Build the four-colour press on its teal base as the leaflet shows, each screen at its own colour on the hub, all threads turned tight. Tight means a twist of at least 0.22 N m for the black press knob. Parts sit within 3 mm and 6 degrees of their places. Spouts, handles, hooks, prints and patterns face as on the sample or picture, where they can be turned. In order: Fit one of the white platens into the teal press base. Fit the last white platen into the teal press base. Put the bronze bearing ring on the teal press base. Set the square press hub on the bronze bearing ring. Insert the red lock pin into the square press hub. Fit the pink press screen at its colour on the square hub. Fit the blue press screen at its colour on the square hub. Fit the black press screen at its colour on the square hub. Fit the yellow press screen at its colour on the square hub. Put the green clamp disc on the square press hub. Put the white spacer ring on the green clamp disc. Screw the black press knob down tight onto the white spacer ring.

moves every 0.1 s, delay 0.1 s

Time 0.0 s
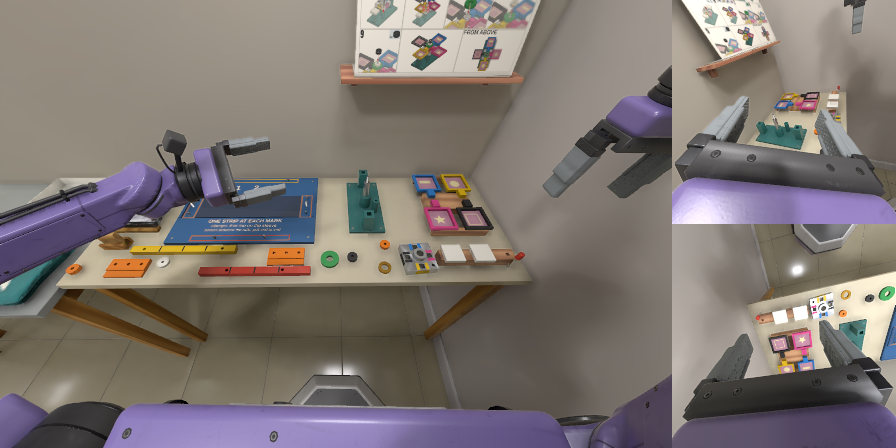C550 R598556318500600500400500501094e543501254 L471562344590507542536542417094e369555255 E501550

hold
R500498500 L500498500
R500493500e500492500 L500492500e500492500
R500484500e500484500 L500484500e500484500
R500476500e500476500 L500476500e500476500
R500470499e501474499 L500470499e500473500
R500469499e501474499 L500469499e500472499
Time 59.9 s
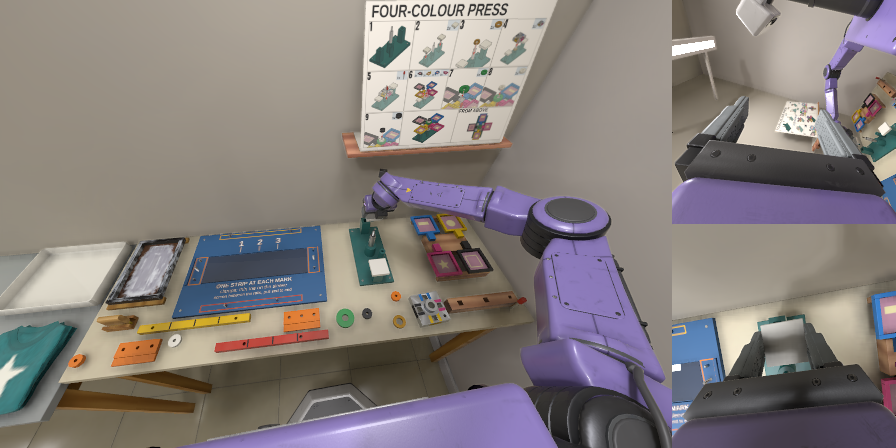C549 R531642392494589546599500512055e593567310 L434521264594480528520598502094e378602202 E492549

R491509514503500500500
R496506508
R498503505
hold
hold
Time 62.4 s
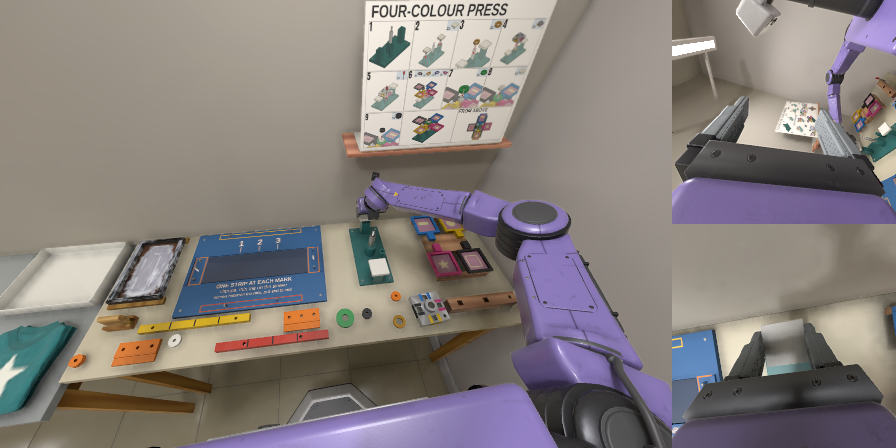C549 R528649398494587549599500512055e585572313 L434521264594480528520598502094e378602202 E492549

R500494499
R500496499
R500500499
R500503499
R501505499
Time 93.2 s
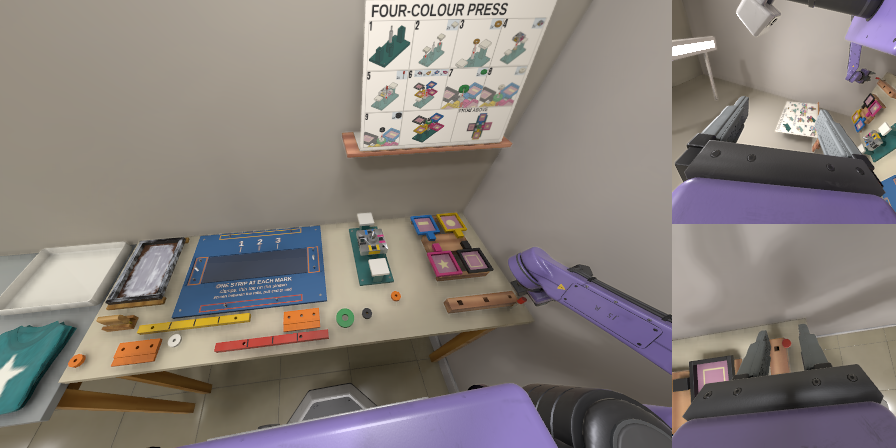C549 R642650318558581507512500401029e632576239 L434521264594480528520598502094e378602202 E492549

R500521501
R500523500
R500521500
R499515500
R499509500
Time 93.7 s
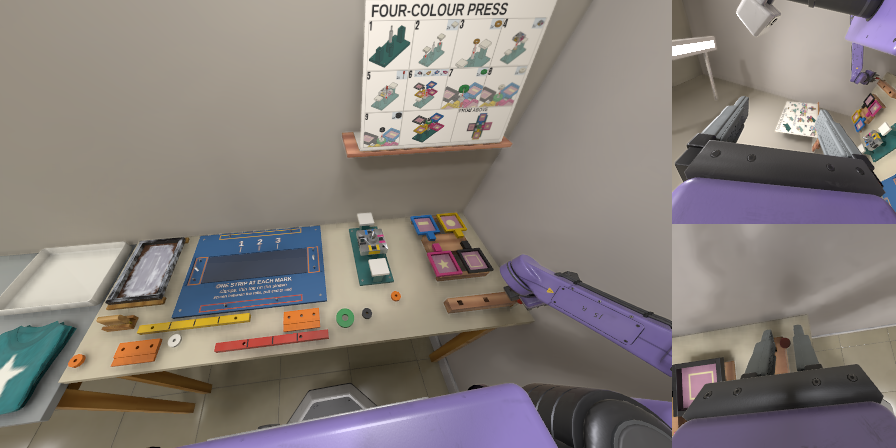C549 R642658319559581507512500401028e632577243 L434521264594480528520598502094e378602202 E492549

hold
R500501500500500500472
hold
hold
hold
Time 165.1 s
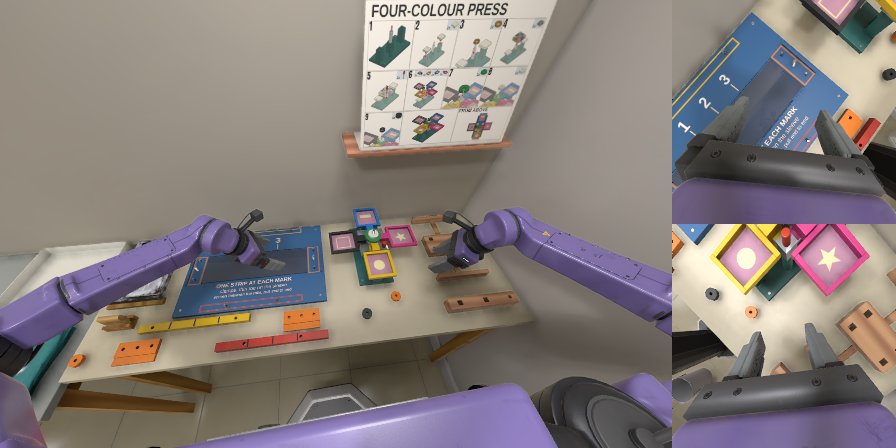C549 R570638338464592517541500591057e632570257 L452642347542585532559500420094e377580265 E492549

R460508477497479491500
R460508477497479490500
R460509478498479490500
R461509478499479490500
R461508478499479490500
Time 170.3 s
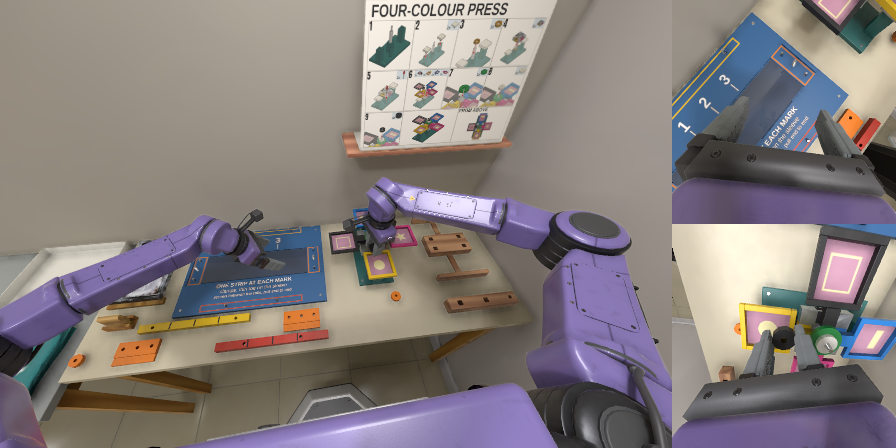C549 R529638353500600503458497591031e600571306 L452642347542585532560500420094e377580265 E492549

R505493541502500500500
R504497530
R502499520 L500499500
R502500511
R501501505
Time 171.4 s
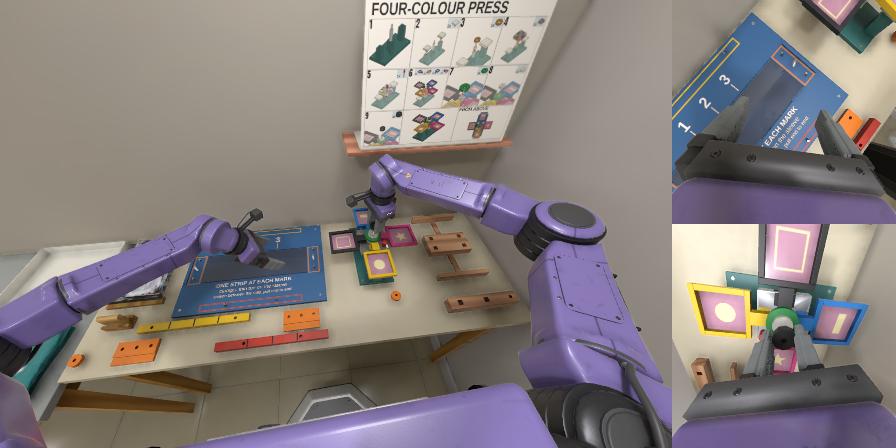C549 R531635369500600505458495590031e593570310 L452641347542585532559500420094e377580265 E492549

R500506500498487500500
R500506500498482499500
R500506500498481499500
R500508499498483499500
R500509500498488500500
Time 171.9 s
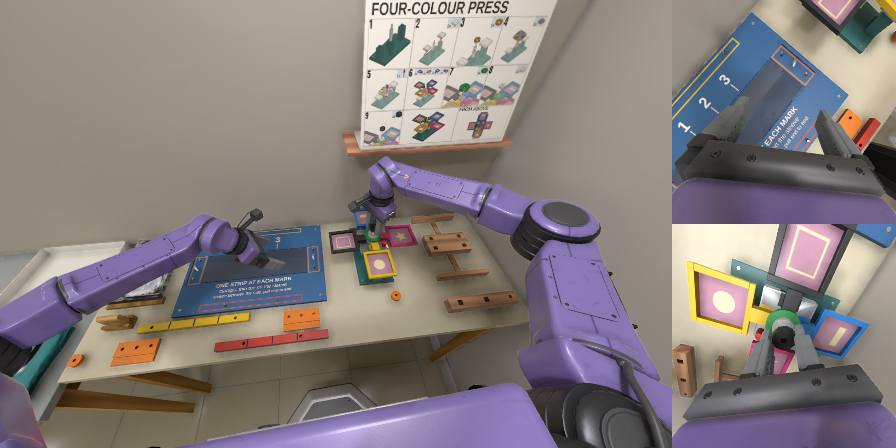C549 R531638369500600502439498579031e591570311 L452641347542585531559500420094e377580265 E492549

R500509500498493500500
R500507500
hold
hold
hold
R500501500
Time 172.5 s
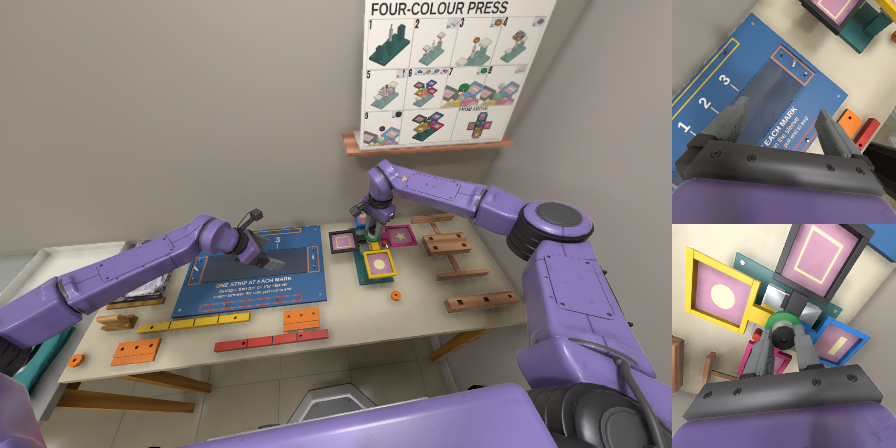C549 R531641370500600500432500573031e590571312 L452641347542585532559500420094e377580265 E492549

R500501500500502500500
R500500500500513500500
R500500500500527500500
R500500500500544500500
R500500500500555500500e501508499
R500500500500562500500
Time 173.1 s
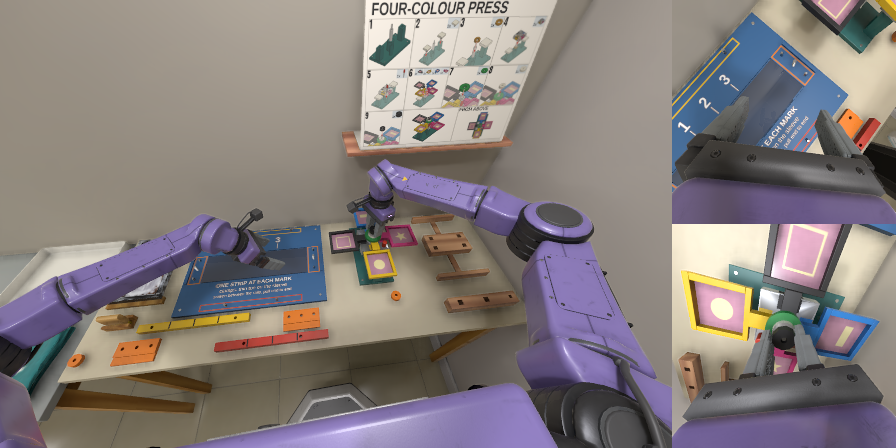C549 R531641369500600500454500589031e590571311 L452641347542585531559500420094e377580265 E492549

R500500500500564500500
R500500500500565500500
R500500500500565500500e499511500
R500500500500565500500
R500500500500565500500
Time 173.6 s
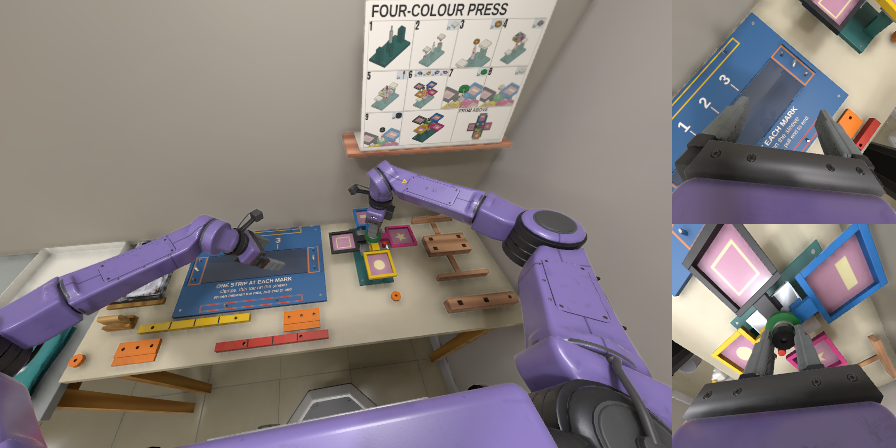C549 R531641369500600500548500588031e591576311 L452642347542585532559500420094e377580265 E492549

R500501500500565500500
R500501500500565500500
R500501500500565500500
R500501500500565500500e499514498
R500501500500565500500
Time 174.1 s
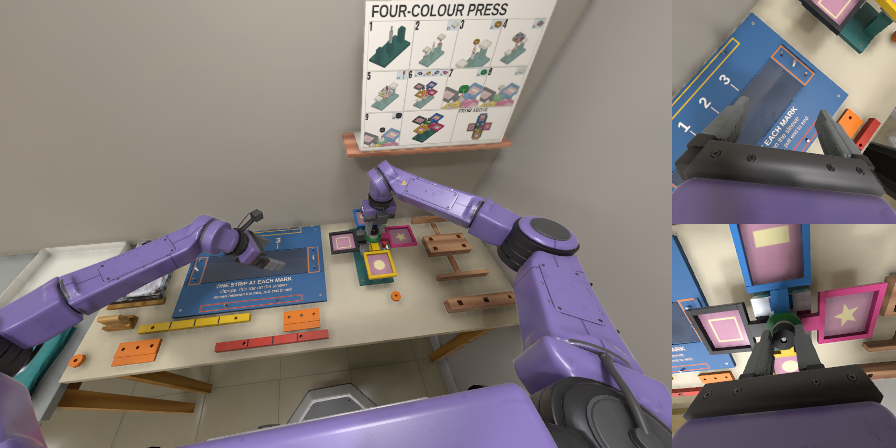C549 R531641370500600500600500508031e591580311 L452642347542585532559500420094e377580265 E492549

R500501500500565500500
R500501500500565500500
R500501500500565500500
R500501500500565500500
R500501500500565500500
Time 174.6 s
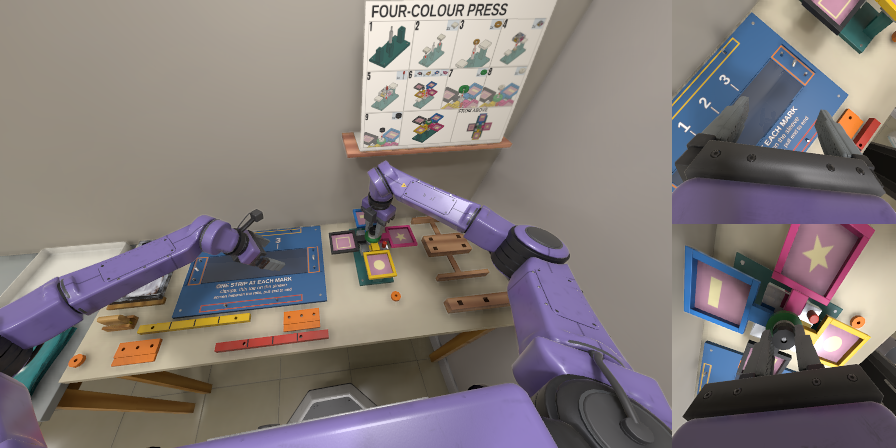C549 R531642369500600500560500420031e590585310 L452642347542585532559500420094e377580265 E492549

R500501500500565500500
R500501500500565500500e497515497
R500501500500565500500
R500501500500563500500
R500501500501550500500
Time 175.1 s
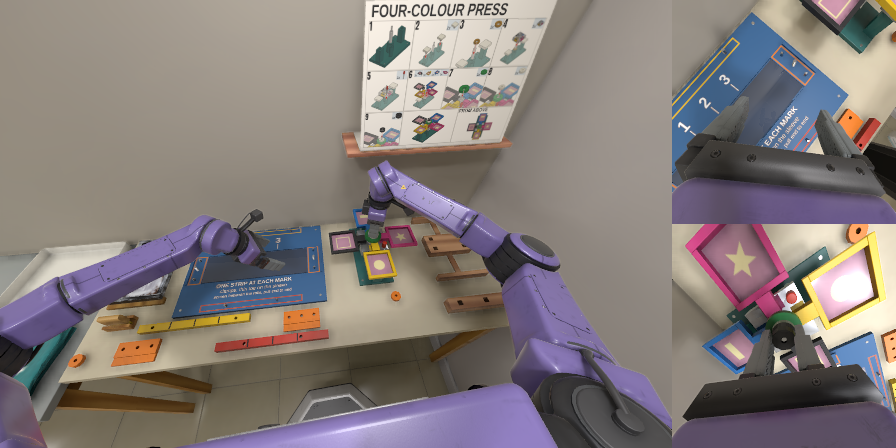C549 R531641369500600500466500406031e589590309 L452642347542585531559500420094e377580265 E492549

R500501500500534500500
R500501500500517500500
hold
hold
hold
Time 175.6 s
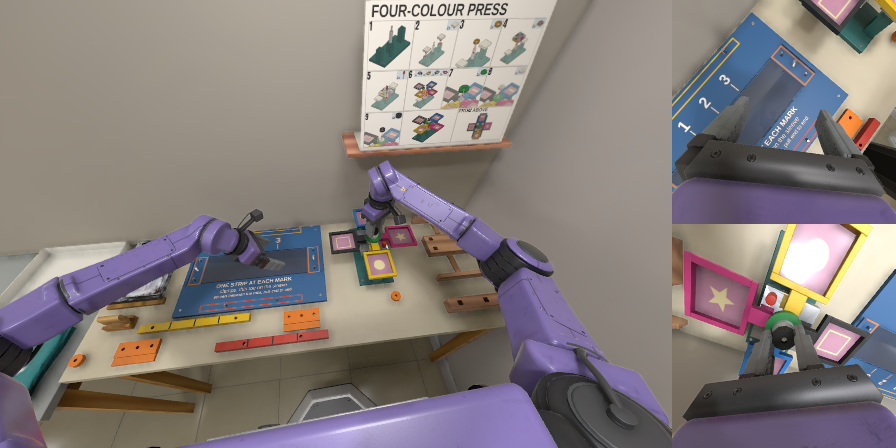C549 R531642370500600500424500435031e588593308 L452642347542585532559500420094e377580265 E492549

R500501500500500500510
hold
R500500500
hold
R500499499500493500500
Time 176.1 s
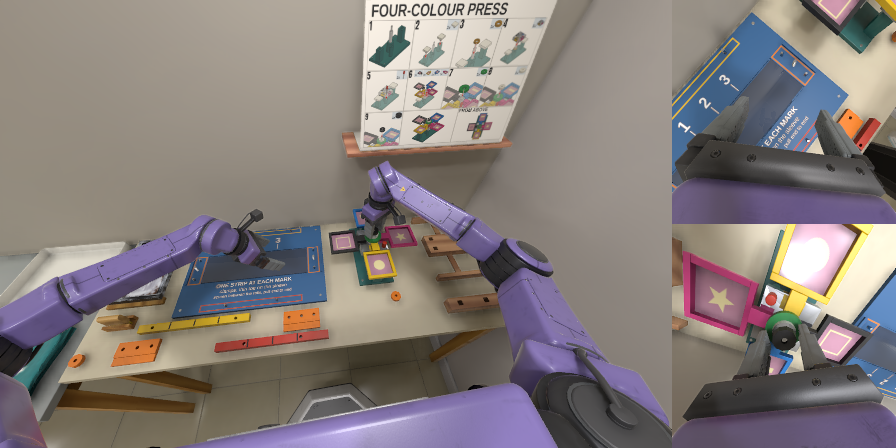C549 R531642369500600500424500435041e588593308 L452642347542585531559500420094e377580265 E492549

R500499500500481500500
R500500500500464500500
R500500500501450500500
R500500500501441500500
R500499500500437500500
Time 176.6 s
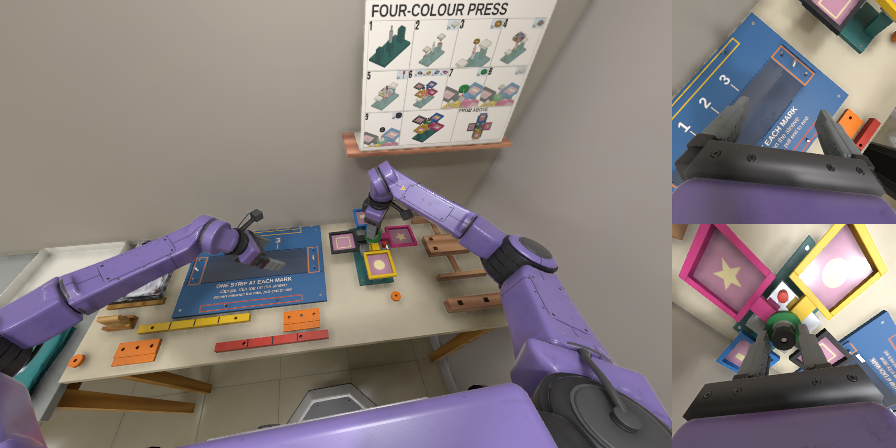C549 R531642369500600500460500408041e589591309 L452642347542585531559500420094e377580265 E492549

R500499500500436500500
R500499500500435500500e501489503
R500500500500435500500
R500500500500435500500
R500500500500436500500
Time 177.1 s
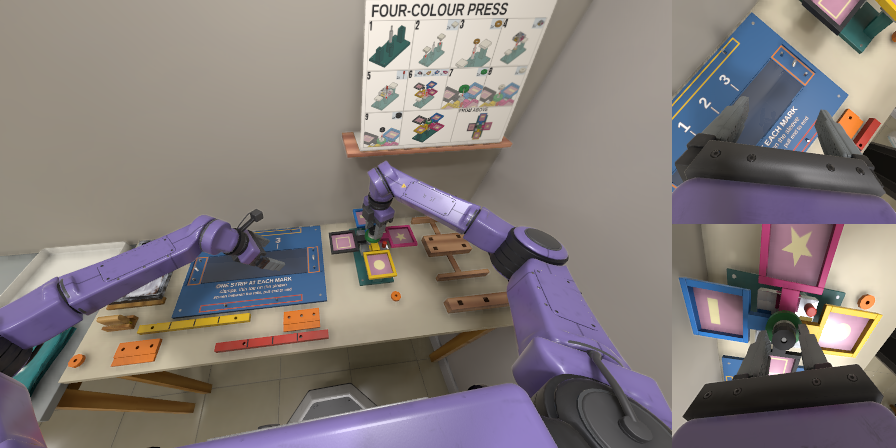C549 R531642369500600500555500417041e590586310 L452642347542585532559500420094e377580265 E492549

R500500500500436500500
R500500500500436500500e501492501
R500499500500436500500
R501500500500436500500
R500499500500435500500
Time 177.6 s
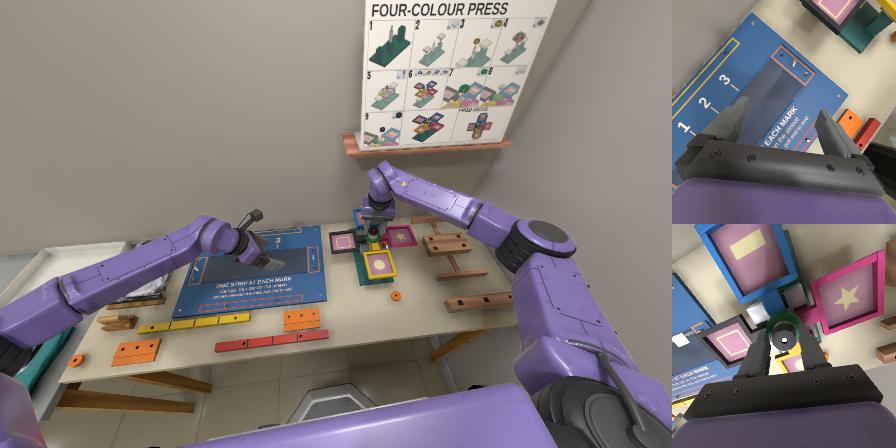C549 R531642369500600500600500500041e591581310 L452641347542585531559500420094e377580265 E492549

R500500500500435500500
R500499500500435500500
R500500500500436500500e502494499
R500500500500436500500
R500500499500436500500
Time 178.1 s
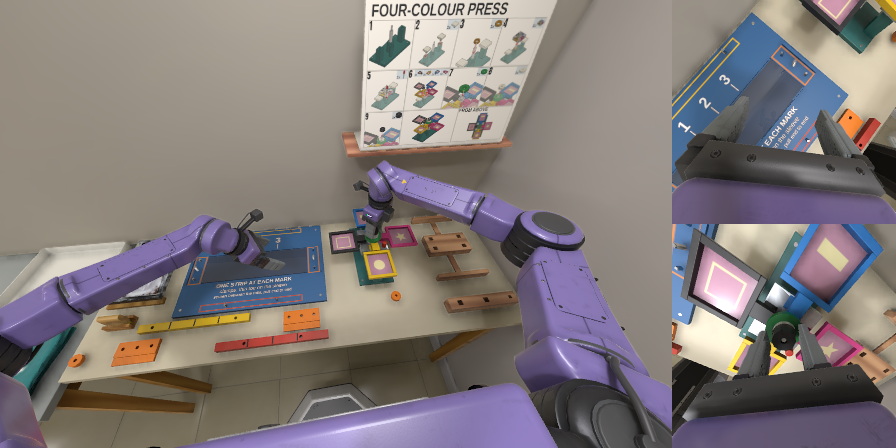C549 R531641370500600500555500584041e591576311 L452641347542585531559500420094e377580265 E492549

R500499500500435500500
R500500499500435500500
R500500500500436500500
R500500500500444500500
R500500500500458500500
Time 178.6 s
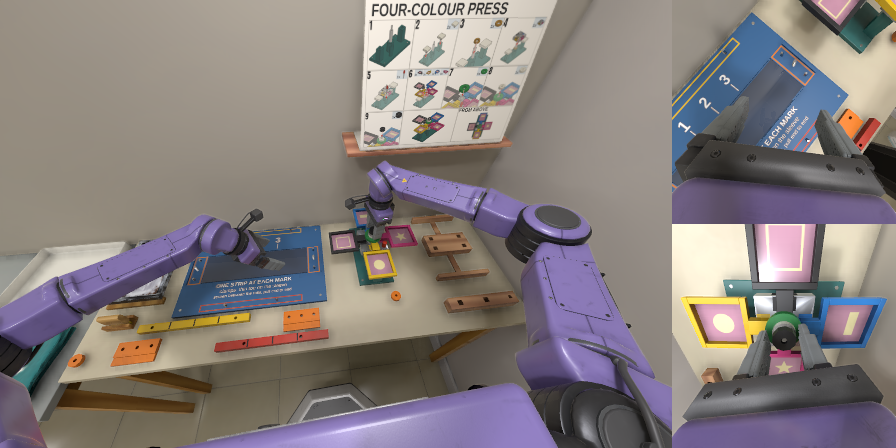C549 R531641369500600501460499592041e591572311 L452641347542585532559500420094e377580265 E492549

R500500500500475500500
hold
R500500500499497500460
hold
hold
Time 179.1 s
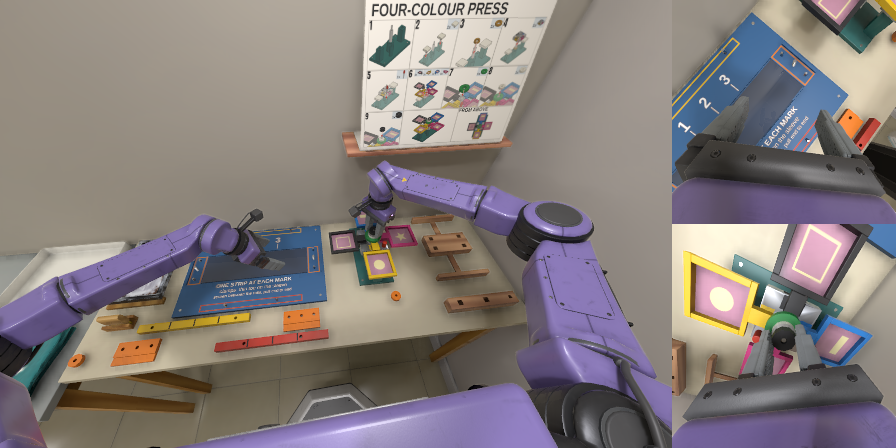C549 R531642369500600500434500575031e590571312 L452641347542585532559500420094e377580265 E492549

hold
R500500500500507500500e500504500
R500500500500519500500
R500500500500535500500
R500500500500549500500
R500500500500557500500
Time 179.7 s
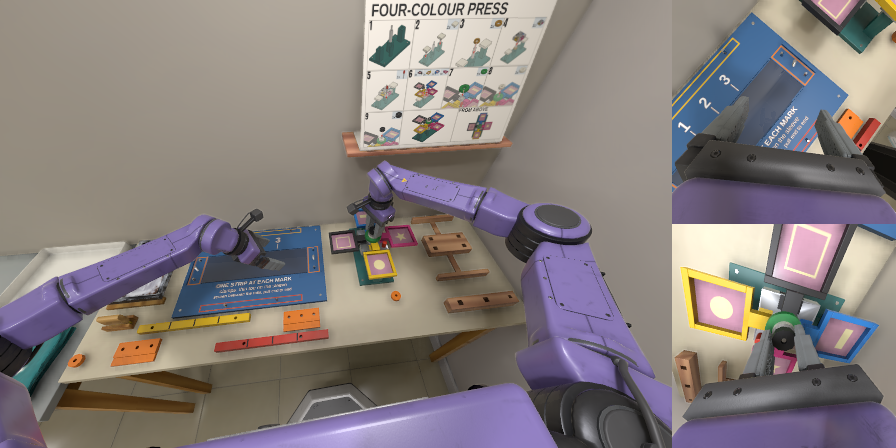C549 R531642369500600500450500587031e590572311 L452641347542585532559500420094e377580265 E492549

R500500500500561500500e502509498
R500500500500562500500
R500500500500563500500
R500500500500563500500
R500500500500563500500
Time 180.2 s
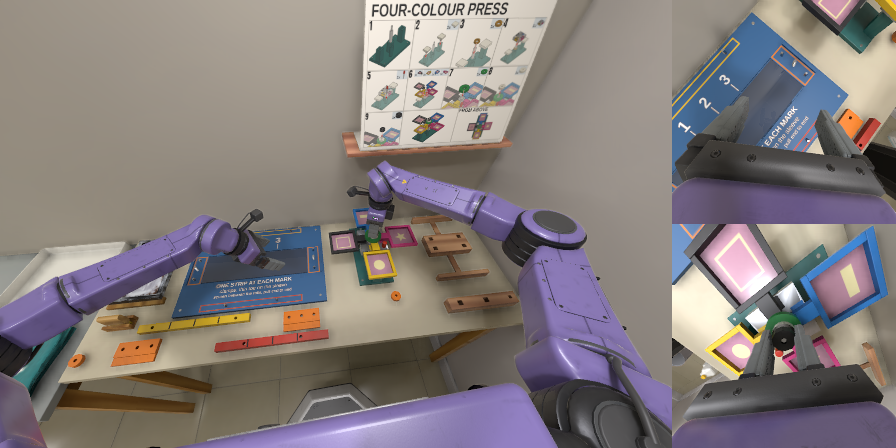C549 R531642369500600500538500592031e591576311 L452641347542585531559500420094e377580265 E492549

R500500500500563500500e501510498
R500500500500562500500
R500500500500562500500
R500500500500562500500
R500500500500563500500
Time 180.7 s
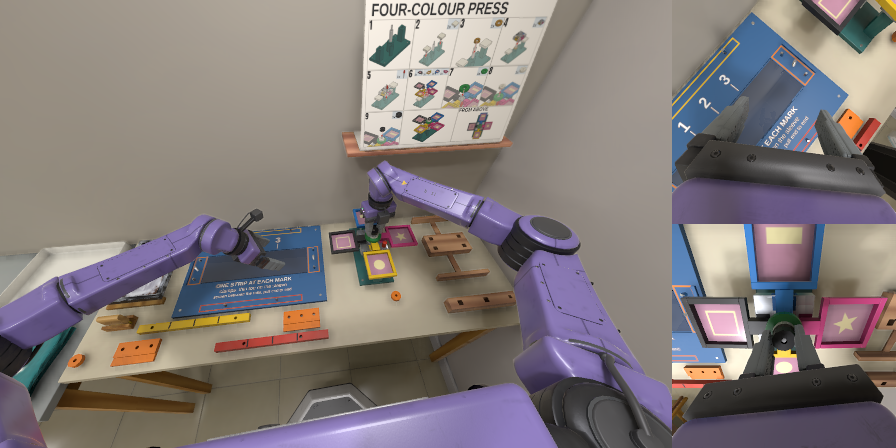C549 R531642369500600500598500521031e591579311 L452641347542585531559500420094e377580265 E492549

R500500500500563500500e499512498
R500500500500563500500
R500500500500563500500
R500500500500562500500
R500500500500562500500
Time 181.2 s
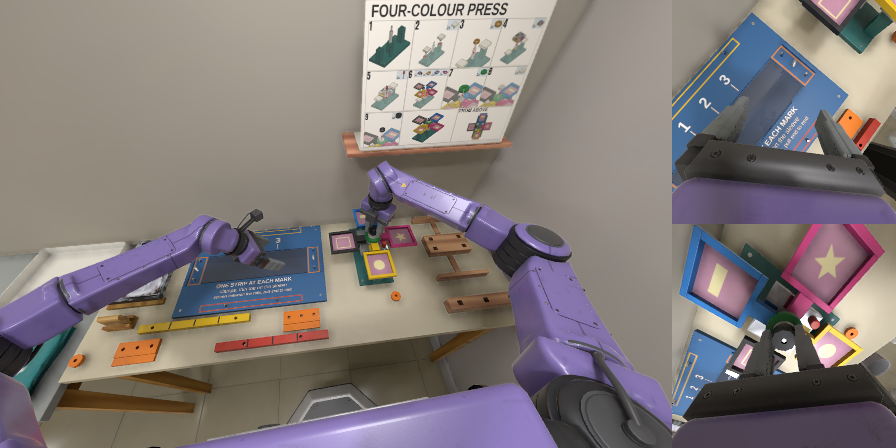C549 R531642369500600500573500432031e590584310 L452642347542585532559500420094e377580265 E492549

R499500500500562500500
R499500500501563500500e498514497
R499500500501563500500
R499500500501563500500
R499500500501562500500
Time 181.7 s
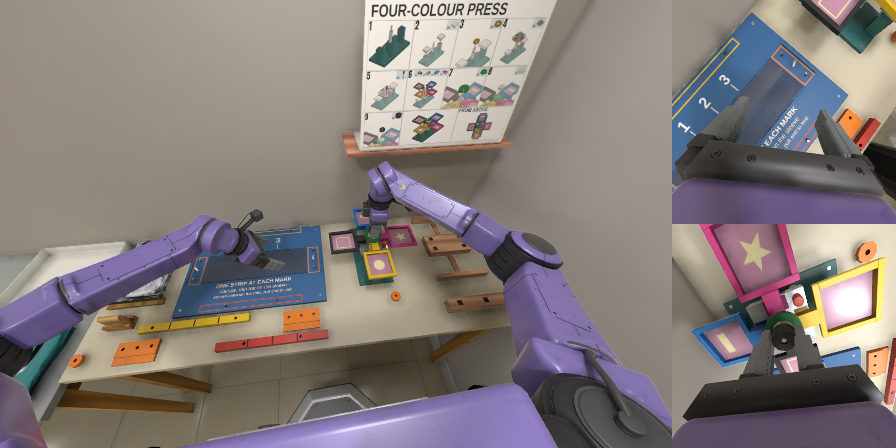C549 R531642369500600500486500401031e589589309 L452642347542585531559500420094e377580265 E492549

R499500500501562500500
R500500500501555500500
R500500500501541500500
R500500500500524500500
R500500500500511500500
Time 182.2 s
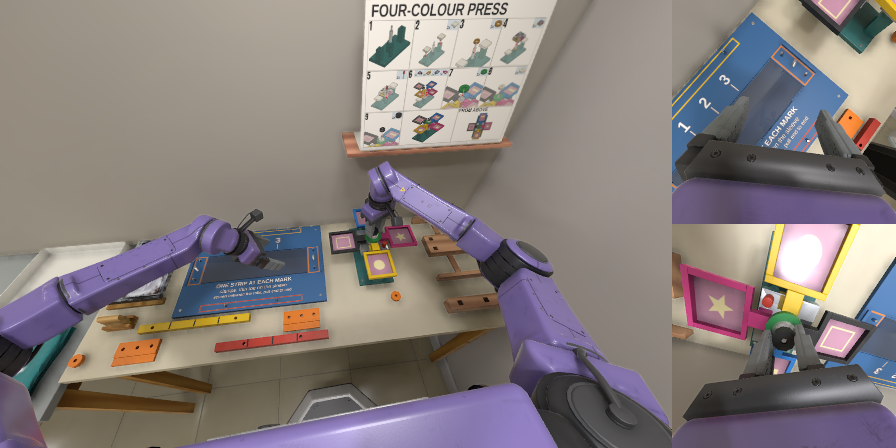C549 R531642369500600500415500447031e588594308 L452642347542585531559500420094e377580265 E492549

hold
hold
hold
R500500500501500500510
hold
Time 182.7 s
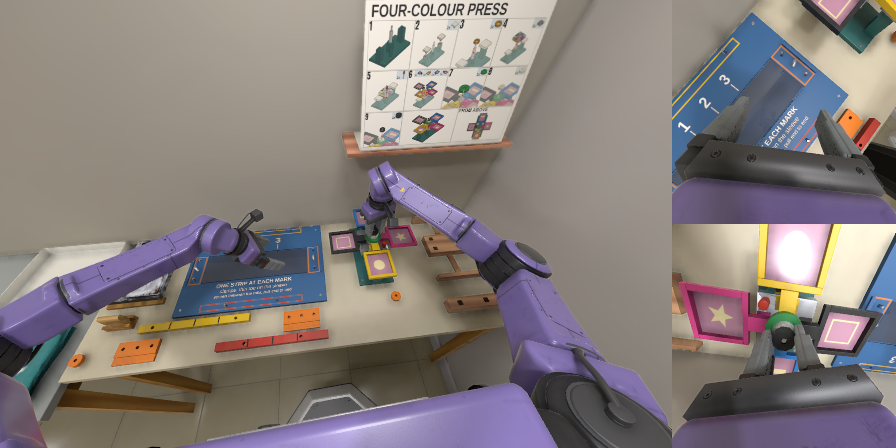C549 R531642369500600500410500456031e588594308 L452642347542585532559500420094e377580265 E492549

hold
hold
R499500500500493500500
R499500500500481500500
R500499500500465500500
R501499500500450500500
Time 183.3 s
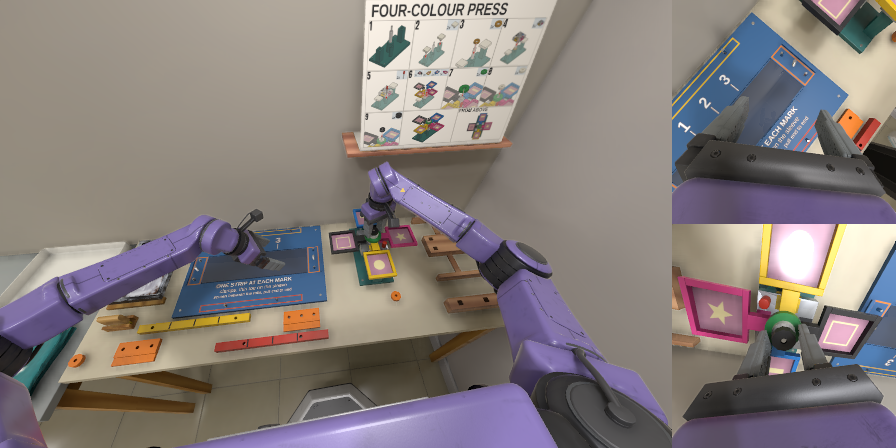C549 R531642369500600501414500449041e588594308 L452642347542585532559500420094e377580265 E492549

R500500500500441500500
R500500500500437499500e502490502
R500500500500436499500
R500499500500435500500
R500500500500435500500
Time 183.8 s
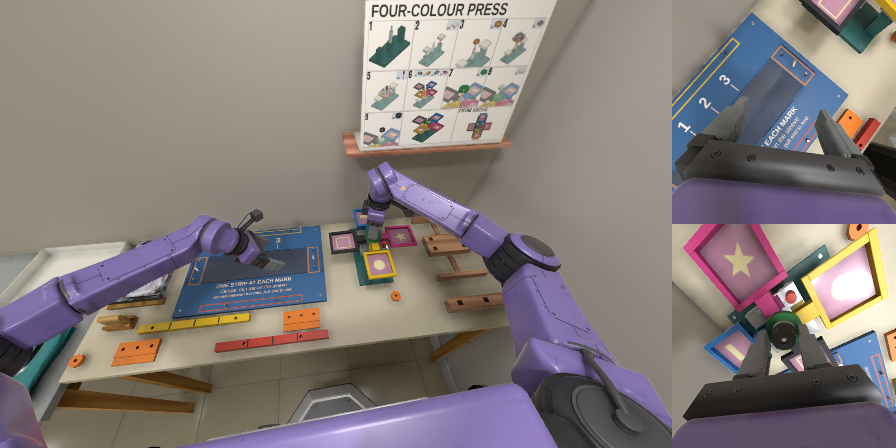C549 R531642369500600500483500401041e589589309 L452642347542585532559500420094e377580265 E492549

R500500500500436500500
R500500500500436500500
R500499500500436500500
R501499500500436500500e502491501
R501499500500436500500
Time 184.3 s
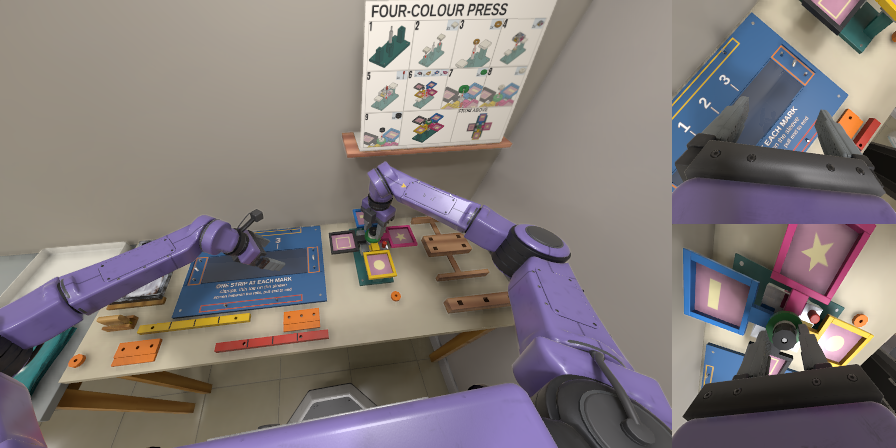C549 R531642370500600500573500432041e590584310 L452642347542585532559500420094e377580265 E492549

R501500500500436500500
R500500499500435500500
R500500500500435500500
R499500500500435500500
R500499500500436500500e501493500
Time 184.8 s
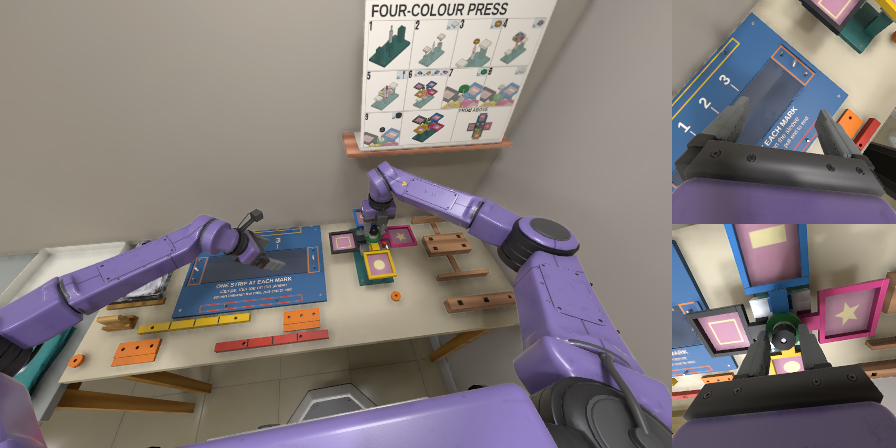C549 R531642369500600500597500524041e591579311 L452642347542585531559500420094e377580265 E492549

R500500500500436500500
R500500499500436500500
R500500500500436500500
R500499500500436500500
R500500500500436500500
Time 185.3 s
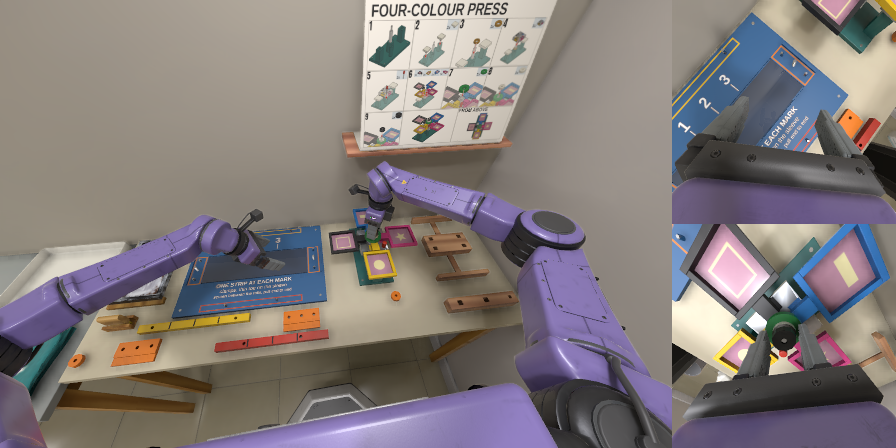C549 R531642369500600500534500594041e590575311 L452642347542585531559500420094e377580265 E492549

R500500500500435500500e500494500
R500500500500435500500
R500499500500435500500
R500500500500436500500
R500500499500444500500
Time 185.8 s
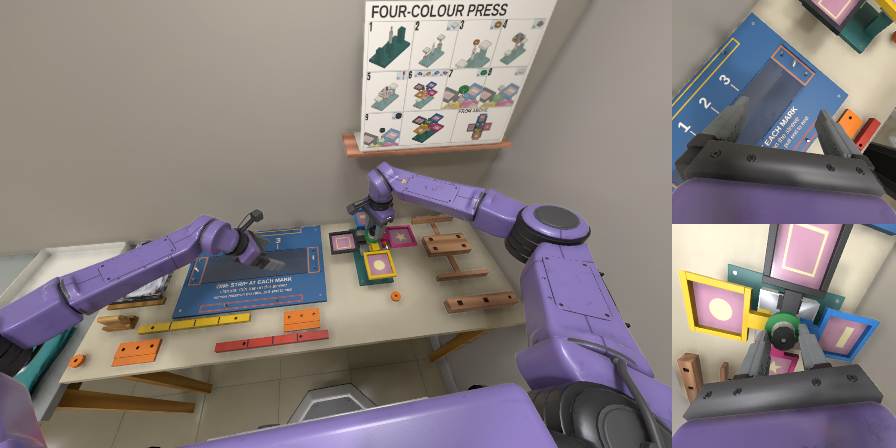C549 R531642370500600500439500580041e590572311 L452642347542585532559500420094e377580265 E492549

R500500500500459500500
R500499500500476500500
R500500500500489500500
R500500500500496500460
hold
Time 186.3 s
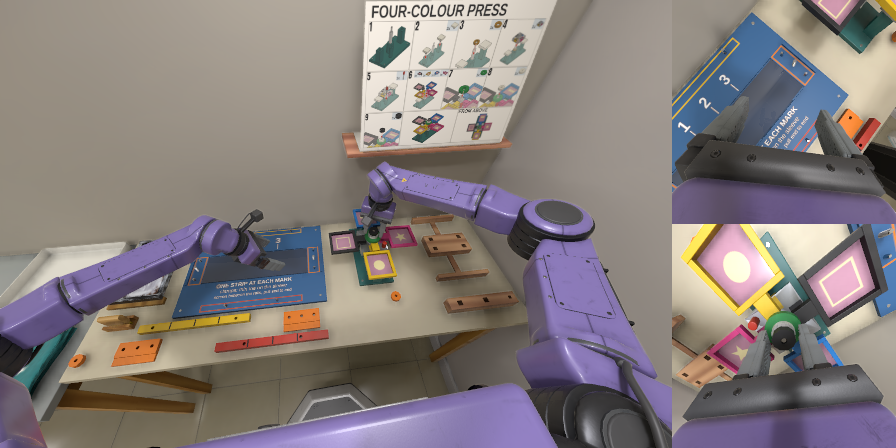C549 R531642369500600500405500533041e590570312 L452642347542585531559500420094e377580265 E492549

hold
hold
R500500500500507500500
R500500500500519500500e500505500 Le500501500
R500500500500535500500
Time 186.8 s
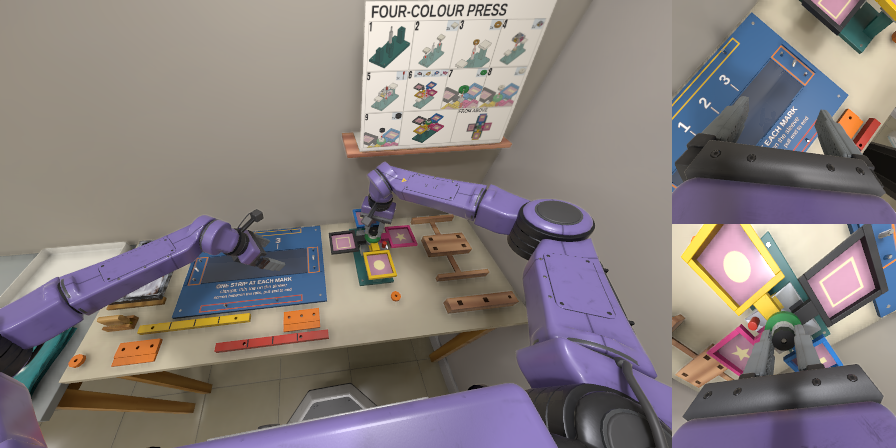C549 R531642369500600500407500535031e590570312 L452642347542585532559500420094e377580265 E492549

R500500500500550500500
R500500500500559500500
R500500500500564500500
R500500500500565500500e501509499
R500500500500565500500
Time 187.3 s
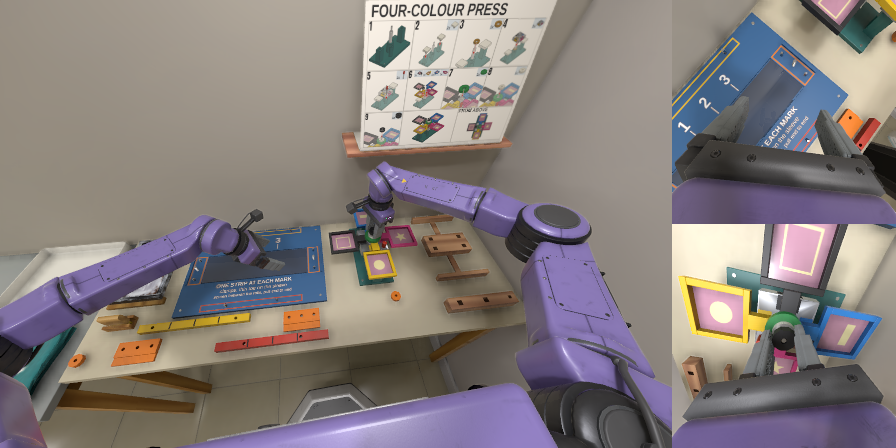C549 R531642369500600500461500592031e590572311 L452642347542585532559500420094e377580265 E492549

R500500500500564500500
R500500500500564500500
R500500500500565501500
R500500500500565501500e502510498
R500500500500565501500
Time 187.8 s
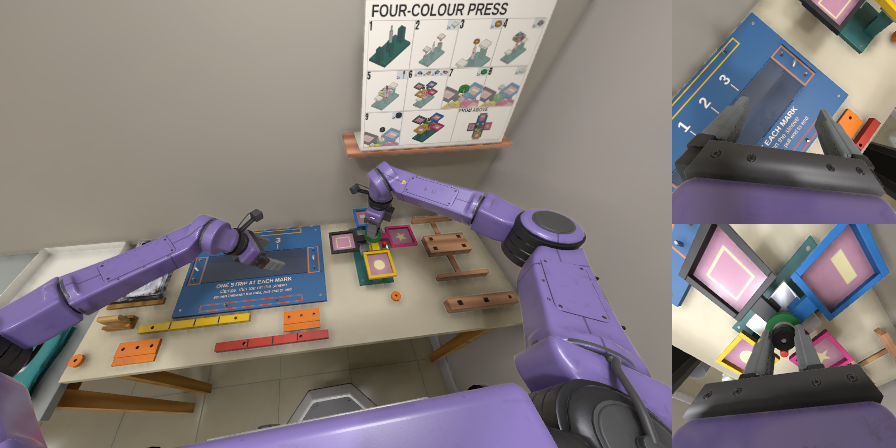C549 R531642369500600500556500583031e591575311 L452642347542585532559500420094e377580265 E492549

R500500500500564500500
R500500500500565500500
R500500500500565500500e500511498
R500500500500565500500
R500500500500564500500
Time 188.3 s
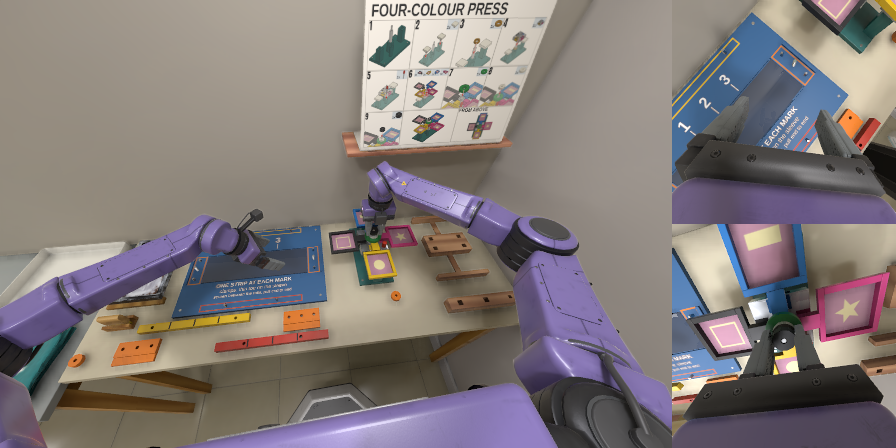C549 R531642369500600500600500499031e591579311 L452641347542585532559500420094e377580265 E492549

R500500500500564500500
R500500500501565500500
R500500500501565500500e499512498
R500500500501565500500
R500500500500564500500
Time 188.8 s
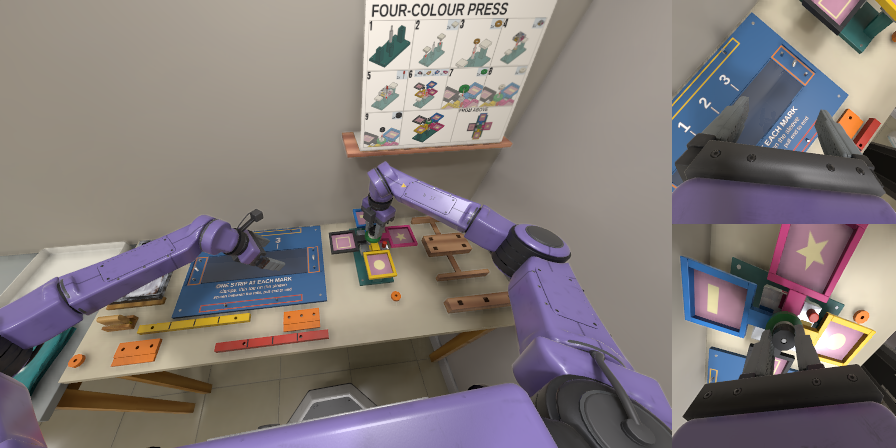C549 R531642369500600500554500416031e590584310 L452642347542585531559500420094e377580265 E492549

R500500500500564500500
R500500500501564500500
R500500500501565500500e497515497
R500500500501565500500
R500500500501565500500
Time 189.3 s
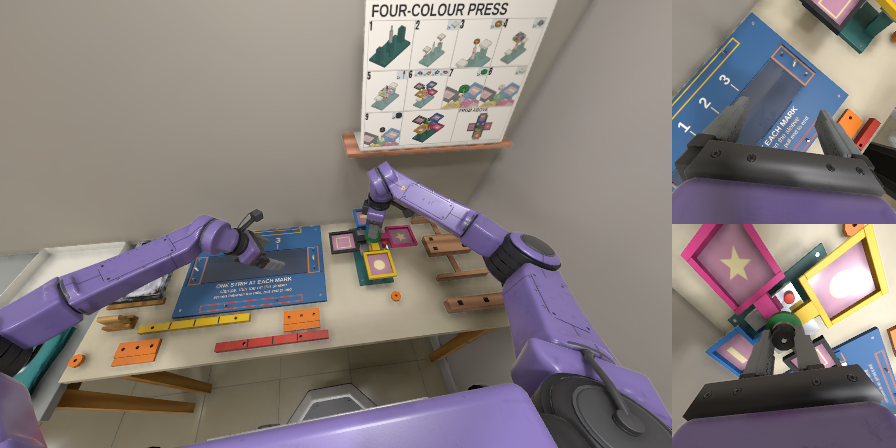C549 R531642369500600500459500409031e589589309 L452642347542585531559500420094e377580265 E492549

R500500500501556500500
R500500500501542500500
R500500500501524500500
R500500500500511500500
hold
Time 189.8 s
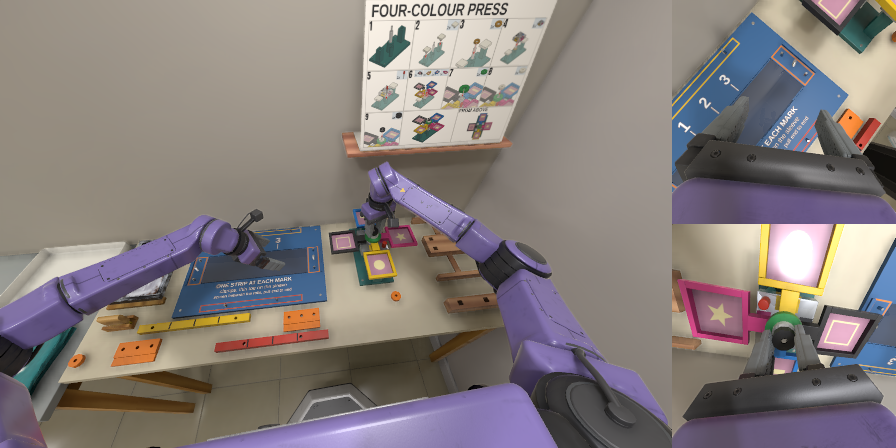C549 R531642369500600500410500455031e588594308 L452642347542585531559500420094e377580265 E492549

hold
hold
R500500500500500500510
hold
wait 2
R500500500500493500500
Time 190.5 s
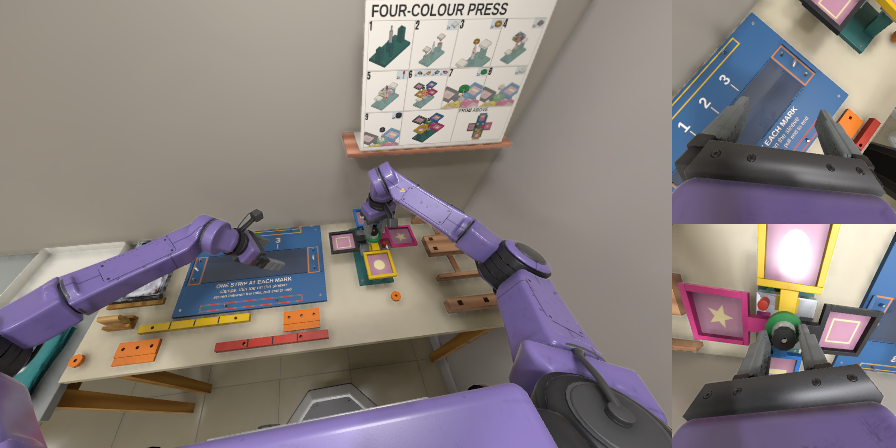C549 R531642369500600500410500457041e588594308 L452642347542585531559500420094e377580265 E492549

R500500500500481500500
R500499500500465500500
R500499500500451500500
R500500499500441500500
R500500500500437500500
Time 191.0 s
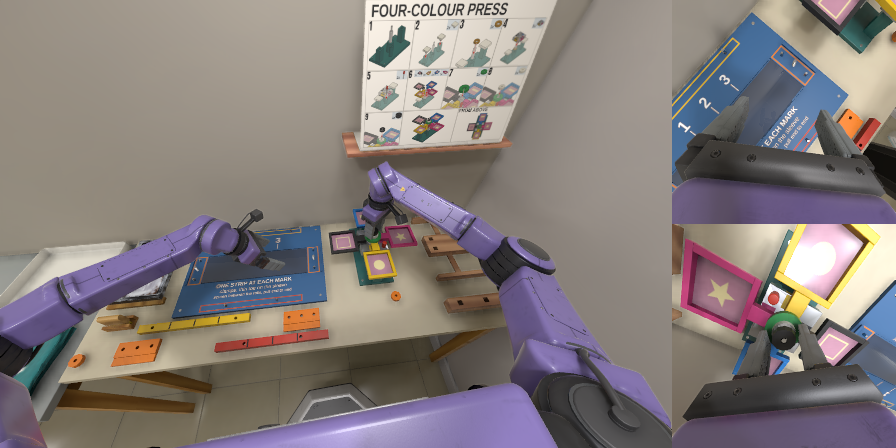C549 R531642369500600500437500422041e589592308 L452642347542585532559500420094e377580265 E492549

R500500500500436500500
R500500500500436500500e503491501
R500500500500436500500
R500500500500435500500
R500499500500435500500
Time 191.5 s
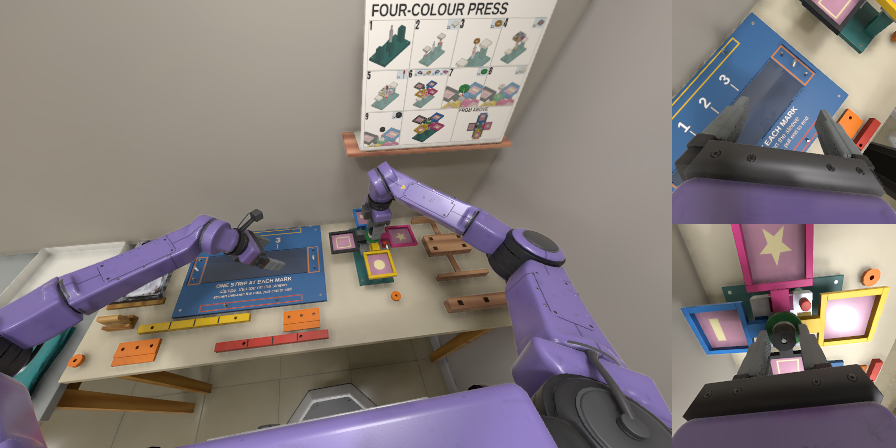C549 R531642369500600500521500402041e590587309 L452641347542585531559500420094e377580265 E492549

R500499500500435500500
R500499500500436500500
R500500500500436500500
R500500500500436501500e502493500
R500500500500436500500
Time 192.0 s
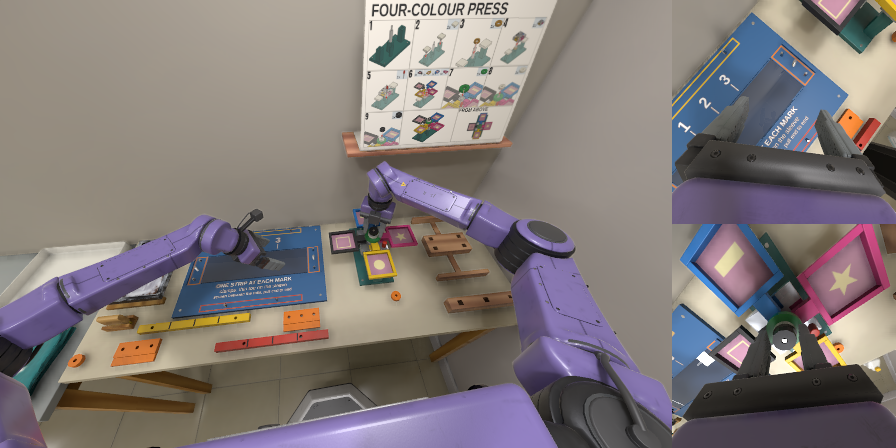C549 R531642370500600500596500473041e590581310 L452641347542585532559500420094e377580265 E492549

R501499499500436500500
R500499500500436500500
R500499500500436500500
R500500500500435500500
R500500500500435500500e501493500
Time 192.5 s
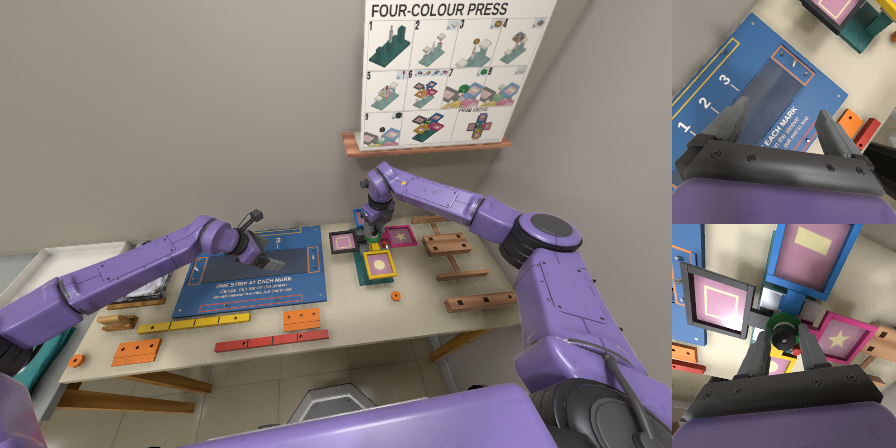C549 R531642370500600500575500566041e590577311 L452642347542585532559500420094e377580265 E492549

R500500500500435500500
R500500499500436500500
R500499500500436500500
R500500500500436500500
R500500500500436500500
